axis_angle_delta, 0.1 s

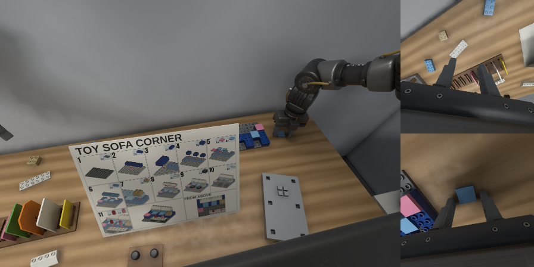R 533 -448 15, 0 0 -100, -21 -98 0, 48. L 548 439 243, 0 0 -100, -66 -75 0, 42. Base. Head -12 52. Camera 123 -15 645, 60 -13 -79, -21 -98 0

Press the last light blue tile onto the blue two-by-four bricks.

right position: 0.0 0.0 -0.1; rotation: -0.03 -0.93 0.36 0.1; gripper: 1.0
left position: 0.0 0.0 0.0
base: 0.0 0.0 0.0
